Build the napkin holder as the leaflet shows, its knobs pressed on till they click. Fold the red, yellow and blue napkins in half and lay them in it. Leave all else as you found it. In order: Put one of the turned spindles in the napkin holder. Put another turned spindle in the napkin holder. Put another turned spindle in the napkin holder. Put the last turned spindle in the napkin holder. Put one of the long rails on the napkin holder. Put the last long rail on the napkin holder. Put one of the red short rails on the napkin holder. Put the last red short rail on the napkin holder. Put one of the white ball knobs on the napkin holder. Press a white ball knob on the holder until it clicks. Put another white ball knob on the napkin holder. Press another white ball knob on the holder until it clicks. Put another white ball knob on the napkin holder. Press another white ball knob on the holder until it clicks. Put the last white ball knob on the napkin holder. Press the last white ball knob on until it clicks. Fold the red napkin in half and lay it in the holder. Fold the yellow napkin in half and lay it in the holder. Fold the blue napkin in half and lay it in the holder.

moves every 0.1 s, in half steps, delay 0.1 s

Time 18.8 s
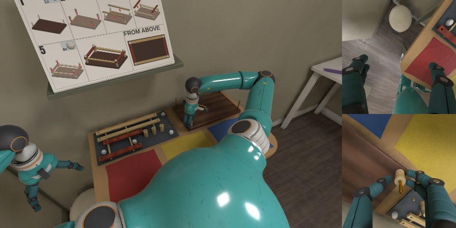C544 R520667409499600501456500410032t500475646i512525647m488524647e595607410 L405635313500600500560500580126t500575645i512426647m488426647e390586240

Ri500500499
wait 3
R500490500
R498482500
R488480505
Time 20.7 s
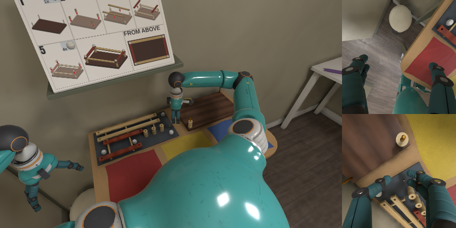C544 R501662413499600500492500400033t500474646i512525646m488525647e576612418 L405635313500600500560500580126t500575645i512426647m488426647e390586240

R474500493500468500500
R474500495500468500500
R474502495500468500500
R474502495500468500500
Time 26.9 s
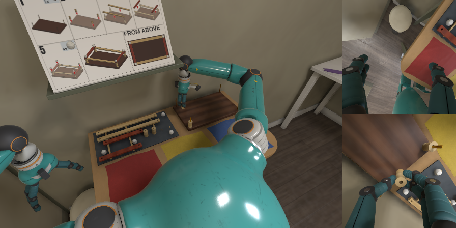C544 R511653433497600497469497405010t500487646i512516646m488512647e583607415 L405635313500600500560500580126t500575645i512426647m488426647e390585240

R501478522498530498500
R493486524498522500500
R485492529498510500500
R479498531
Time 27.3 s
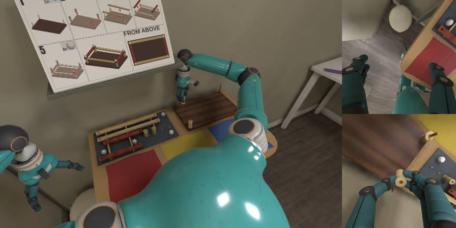C544 R510649439497600496449495414010t500487645i512516646m488512647e579607416 L405635313500600500560500580126t500575645i512426647m488426647e390585240

R474500533
R474502535502500500500
R474502535
R479500529
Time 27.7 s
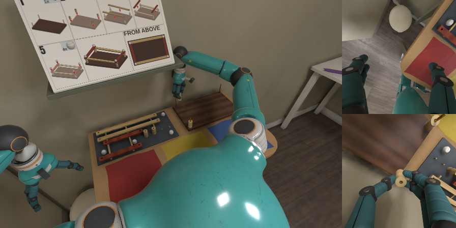C544 R505648445498600496449495414010t500487645i512516646m488512647e573607418 L405635313500600500560500580126t500575645i512426647m488426647e390585240

R483500521
hold
hold
R500500500
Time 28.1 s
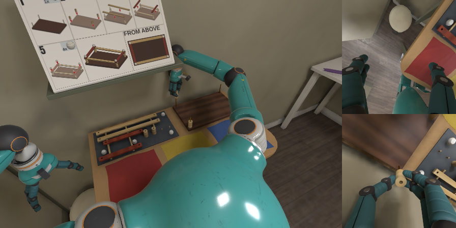C544 R502649450498600496449495414010t500487645i512516646m488512647e568608419 L405635313500600500560500580126t500575645i512426647m488426647e390585240

hold
hold
R498502502502500500500
R496502502506500502500
R496504502
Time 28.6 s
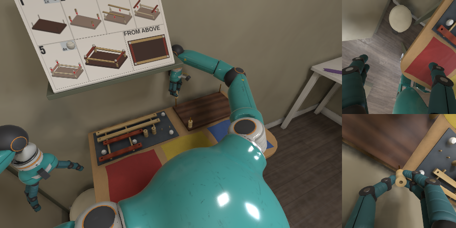C544 R502649450497600497449496414010t500487645i512516646m488512647e568608419 L405635313500600500560500580126t500575645i512426647m488426647e390585240

R498506502
R500510500502500500500
R500510500
R500510500
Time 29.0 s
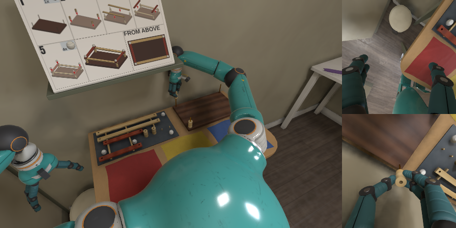C544 R501650451497600500449498414010t500487645i512516646m488512647e569609419 L405635313500600500560500580126t500575645i512426647m488426647e390585240

R500510500
R500510500
R500506500
R500504500
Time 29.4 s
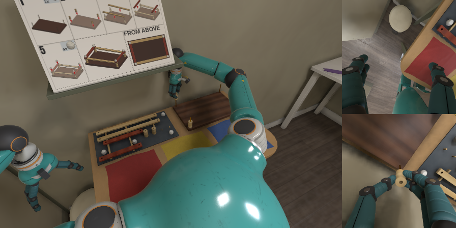C544 R501652451497600500449498414010t500487645i512516646m488512647e569609419 L405635313500600500560500580126t500575645i512426647m488426647e390585240

hold
hold
hold
R500504500
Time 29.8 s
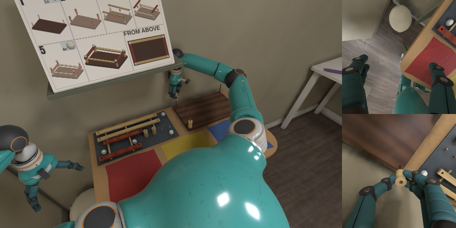C544 R501653451497600500449498414010t500487645i512516646m488512647e569610419 L405635313500600500560500580126t500575645i512426647m488426647e390585240

R500510500
R500516500
R500522500
R500526500
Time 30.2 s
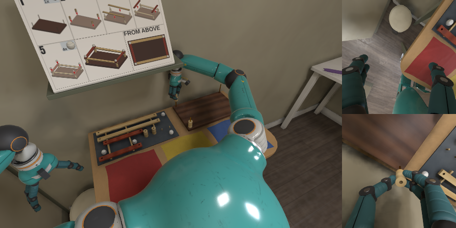C544 R501655451497600500449498414010t500487645i512516646m488512647e569610419 L405635313500600500560500580126t500575645i512426647m488426647e390585240

R500530500
R500530500
R502530500
R502526500e504504500
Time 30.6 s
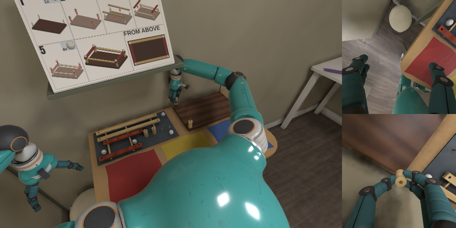C544 R501662451497600500449498414010t500487645i512516646m488512647e570614419 L405635313500600500560500580126t500575645i512426647m488426647e390585240

R500522500
R500516500
R500514500
hold
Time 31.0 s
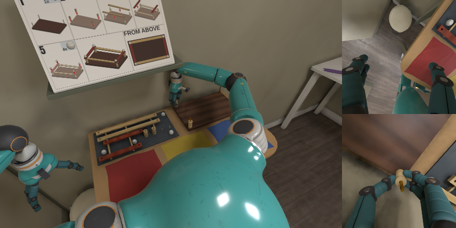C544 R501666451497600500449498414010t500487645i512516646m488512647e570614419 L405635313500600500560500580126t500575645i512426647m488426647e390586240

hold
hold
R500500500t500503499i500497499m500499499
Rt500501500i500499500m500499500
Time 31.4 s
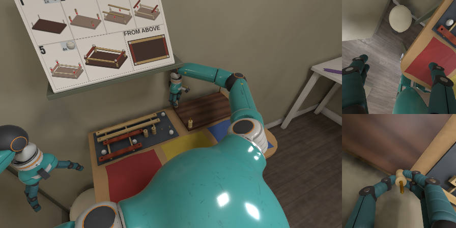C544 R501667451497600500449498414010t500487645i512516646m488512647e570615419 L405635313500600500560500580126t500575645i512426647m488426647e390586240

Rt500498500i500502500m500502500
Rt500497500i500503500m500503500
Rt500496500i500504500m500505500
Rt500492500i500508500m500510500
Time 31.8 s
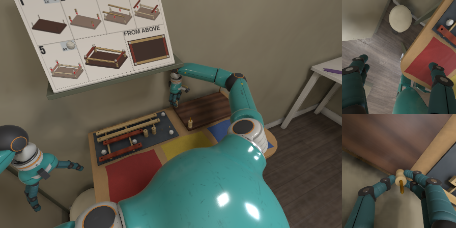C544 R501667451497600500449498414016t500484646i512519646m488514647e570615419 L405635313500600500560500580126t500575645i512426647m488426647e390586240

Rt500490500i500508500m500511500
Ri500504500
hold
hold
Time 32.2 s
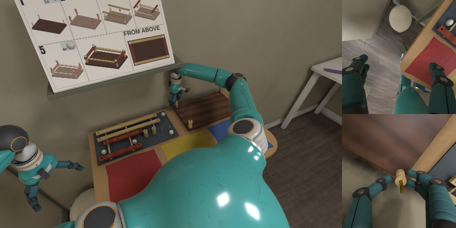C544 R501667451497600500449498414033t500475646i512525647m488524647e570615419 L405635313500600500560500580126t500575645i512426647m488426647e390586240

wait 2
R500490500
R502480498
R512478491
R521484483
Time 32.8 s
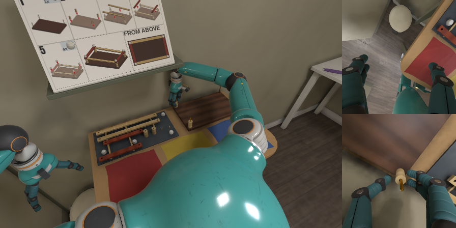C544 R501665450497600500449498414034t500474646i512525646m488525647e570614419 L405635313500600500560500580126t500575645i512426647m488426647e390586240

R535488474
R540488466
R530490461500492500500
R512494459500482500500
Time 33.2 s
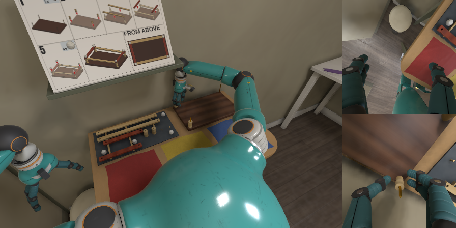C544 R509661444497600500449498414034t500474646i512525646m488525647e581611416 L405635313500600500560500580126t500575645i512426647m488426647e390586240

R494498460498474498500
R482500461500468498500
R478500459500466500500
R478500459500466500500
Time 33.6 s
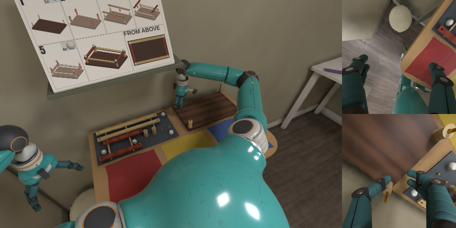C544 R508661436497600500465499406034t500474646i512525646m488525647e581611416 L405635313500600500560500580126t500575645i512426647m488426647e390586240

R476500459500466498500
R474500459500466498500
R468500459500468500500
R462502460500468500500
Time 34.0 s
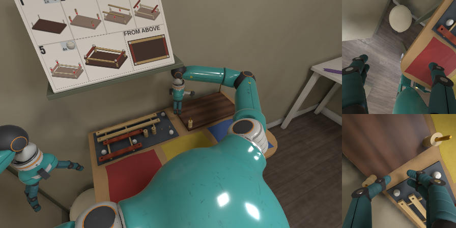C544 R502661426498600500493500400034t500474646i512525646m488525647e576612417 L405635313500600500560500580126t500575645i512426647m488426647e390586240

R454504458500470500500
R448504458500472500500
R446502459500472500500
R446502461500472500500e444502507
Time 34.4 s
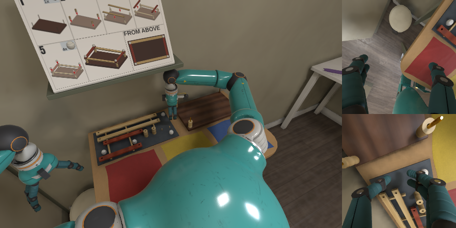C544 R492661417498600500516500401034t500474646i512525646m488525647e566615419 L405635313500600500560500580126t500575645i512426647m488426647e390586240

R446504459500472500500
R448504458500472500500
R452504464500478500500
R457506472500484500500
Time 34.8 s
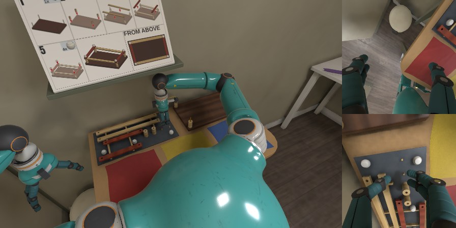C544 R482662409499600500534500406034t500474646i512525646m488525647e556615420 L405635313500600500560500580126t500575645i512426647m488426647e390586240

R461508476
R463508480
R469508483
R477506487
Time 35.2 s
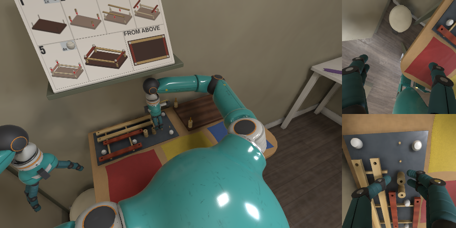C544 R474663404499600500540500409034t500474646i512525646m488525647e547617419 L405635313500600500560500580126t500575645i512426647m488426647e390586240

R488502493
R496500498
hold
hold
R500508500
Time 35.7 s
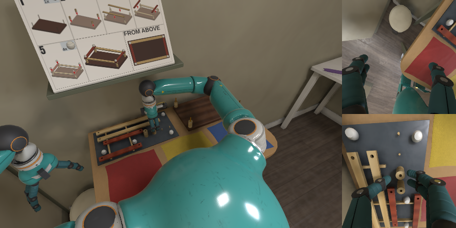C544 R471664402499600500540500408034t500474646i512525646m488525647e543617419 L405635313500600500560500580126t500575645i512426647m488426647e390586240

R502516500
R502522500
R502522500
R500522500
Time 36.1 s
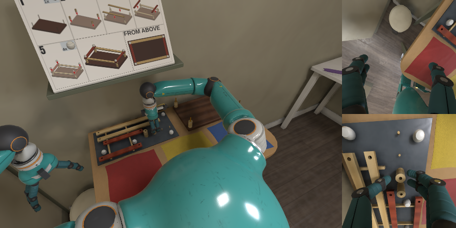C544 R471668402499600500540500408034t500474646i512525646m488525647e544620418 L405635313500600500560500580126t500575645i512426647m488426647e390586240

R500518500
R500510500
hold
hold
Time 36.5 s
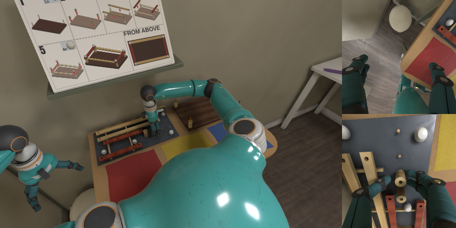C544 R471671402499600500540500408034t500474646i512525646m488525647e544621418 L405635313500600500560500580126t500575645i512426647m488426647e390586240

Rt500505500i500496500m500496500
Ri500495500m500495500
Rt500506500m500495500
Rt500506500i500495500m500495500
Rt500506500i500495500m500495500
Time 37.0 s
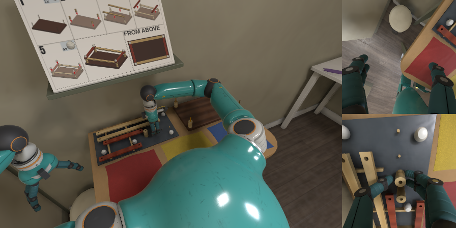C544 R471671402499600500540500408023t500480646i512520646m488520647e544621418 L405635313500600500560500580126t500575645i512426647m488426647e390586240

Rt500506500i500495500m500495500
Rt500506500i500495500m500495500
Rt500506500i500495500m500495500
Rt500500499i500500499m500495500
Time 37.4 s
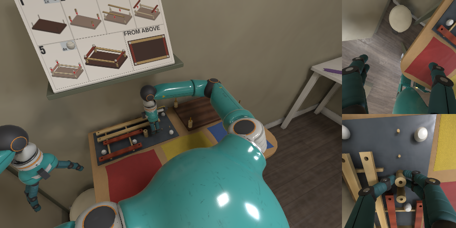C544 R471671402499600500540500408013t500485646i512516647m488516647e544621418 L405635313500600500560500580126t500575645i512426647m488426647e390586240

R500502500t500503498i500498499m500498499
Rt500506497i500495498m500497498
Rt500510497i500493498m500496498
Rt500510497i500492498
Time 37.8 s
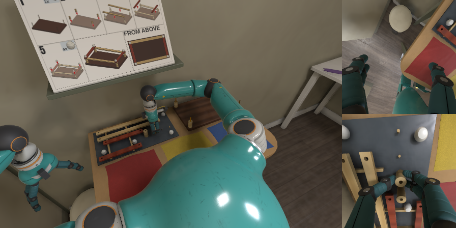C544 R471671402499600500540500408011t500487645i512515646m488513646e544621418 L405635313500600500560500580126t500575645i512426647m488426647e390586240

Rt500508497
Rm500495498
R500500500
hold
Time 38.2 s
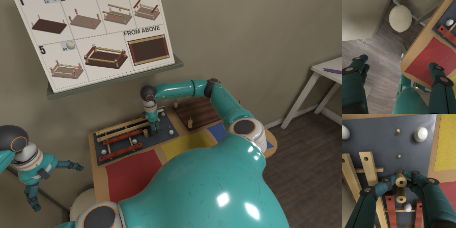C544 R471671402499600500540500408009t500488645i512515647m488514646e544621418 L405635313500600500560500580126t500575645i512426647m488426647e390586240

R500498500
R500490500
R500480500
R502470502
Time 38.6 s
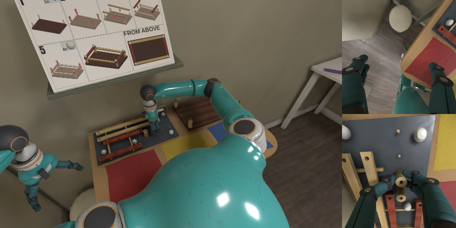C544 R471669402499600500540500408009t500488645i512515647m488513646e544620418 L405635313500600500560500580126t500575645i512426647m488426647e390586240

R506466506
R521474515500504500500
R535484524498510500500
R552490534498514500500
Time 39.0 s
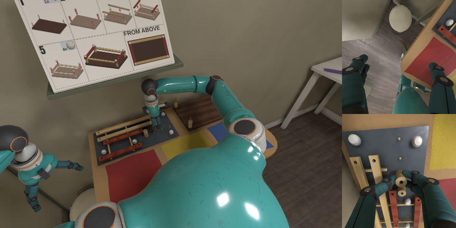C544 R474664404498600500538500408009t500488645i512515647m488513646e546617419 L405635313500600500560500580126t500575645i512426647m488426647e390586240

R564494541500516500500
R572494547500518500500
R574496548500518500500
R574494549500518498500
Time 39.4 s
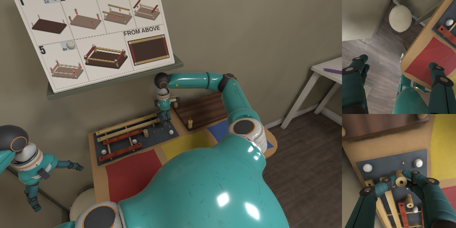C544 R490662415498600500525500403009t500488645i512515647m488513646e565615419 L405635313500600500560500580126t500575645i512426647m488426647e390586240

R574494549500520498500
R574494549500520500500
R574494549500518500500
R574492551500520500500e563474479
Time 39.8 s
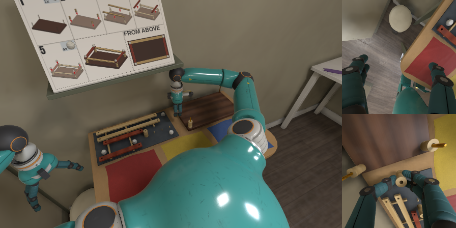C544 R506661425498600500511500401009t500488645i512515647m488513646e580611416 L405635313500600500560500580126t500575645i512426647m488426647e390586240

R574488551500522500500e559472477
R572484551500522500500e555474475
R570482551502524500500
R572482551502524500500
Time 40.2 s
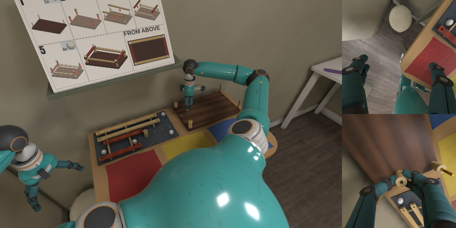C544 R519658435498600500496500400009t500488645i512515647m488513646e590607412 L405635313500600500560500580126t500575645i512426647m488426647e390586240

R572486549500522500500
R572482551500524502500
R570482551500524502500
R572482551500524500500
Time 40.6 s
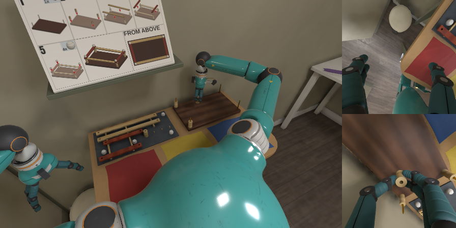C544 R535654446496600501478500402009t500488645i512515647m488513646e599602407 L405635313500600500560500580126t500575645i512426647m488426647e390586240

R572484551500524500500
R572484551500522500500
R570482549500522500500
R564484545502522500500
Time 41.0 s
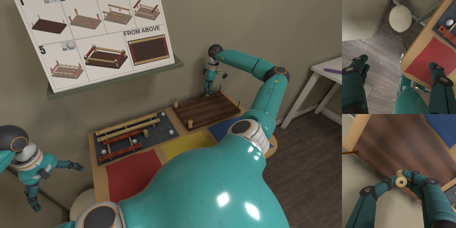C544 R552650459496600500460499408009t500488645i512515647m488513646e604599403 L405635313500600500560500580126t500575645i512426647m488426647e390586240

R560486543502520500500i500492497
R550490538500516500500
R540492534500510500500
R532496535
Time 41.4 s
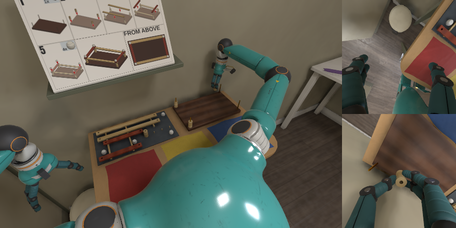C544 R563648468495600501449499414009t500488645i512514646m488513646e604599403 L405635313500600500560500580126t500575645i512426647m488426647e390586240

R528500535
R526502533
R528502535
R526502535
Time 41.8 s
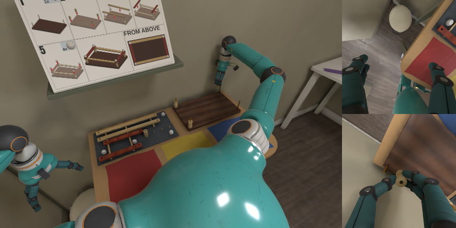C544 R568648474495600501449499414009t500488645i512514646m488513646e601601405 L405635313500600500560500580126t500575645i512426647m488426647e390586240

R524500535
R519500529
R515500521
hold
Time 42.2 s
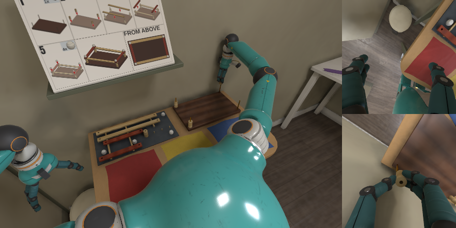C544 R573648481495600502449499414009t500488645i512514646m488513646e596603409 L405635313500600500560500580126t500575645i512426647m488426647e390586240

R502500502
hold
R502500500500502500500
hold
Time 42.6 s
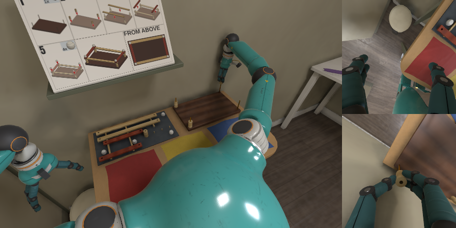C544 R573648482495600502449499414009t500488645i512514646m488513646e595603410 L405635313500600500560500580126t500575645i512426647m488426647e390586240

hold
R498502502498500498500
R498506504496500496500
R498508504496500496500
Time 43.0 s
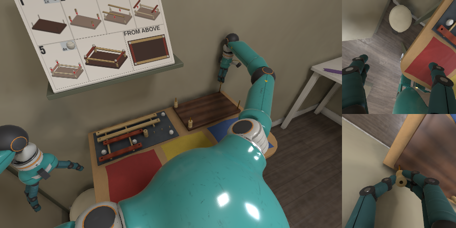C544 R573648482496600501448498414009t500488645i512514646m488513646e594603410 L405635312500600500560500580126t500575645i512426647m488426647e390586240

R498508502
R500508502
R500510500
R500512500
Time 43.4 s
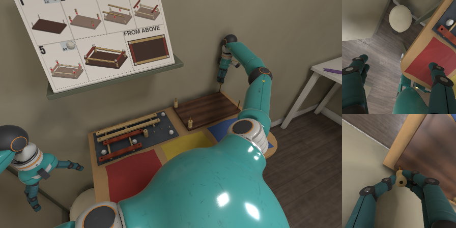C544 R573650483497600499448498414009t500488645i512514646m488513646e592605411 L405635313500600500560500580126t500575645i512426647m488426647e390586240

R500510500
R500508500
R500508500
hold
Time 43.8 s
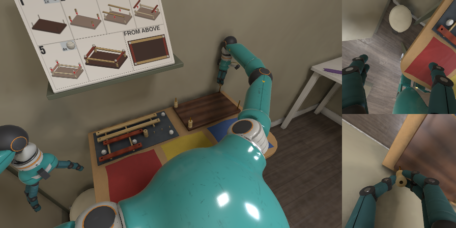C544 R573652483497600499448498414009t500488645i512514646m488513646e592605411 L405635313500600500560500580126t500575645i512426647m488426647e390586240

hold
hold
R500504500
R500510500
R500516500
